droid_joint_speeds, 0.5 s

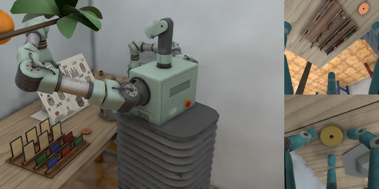R joints 88 44 -96 56 -118 101 102, 603 -426 36, 0 0 -100, 53 85 0, 62, tips 0 -39 147, 34 19 147, -34 19 147. L joints 128 59 -97 100 -123 145 -103, 415 352 323, 0 0 -100, 0 -100 0, 142, tips 0 82 147, 71 -41 147, -71 -41 147. Torso joints 291. Base. Camera -749 998 854, 61 -67 -43, -74 -67 1

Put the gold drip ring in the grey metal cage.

[-0.05, 0.00, 0.01, -0.01, 0.01, -0.05, 0.01, 0.57, 0.000, 0.000, 0.000, 0.000, 0.000, 0.000, 0.000, 0.000, 0.000, 0.00, 0.00, 0.00, 0.00, 0.00, 0.00, 0.00, 0.00, 0.000, 0.000, 0.000, 0.000, 0.000, 0.000, 0.000, 0.000, 0.000, 0.000, 0.000, 0.000, 0.000]
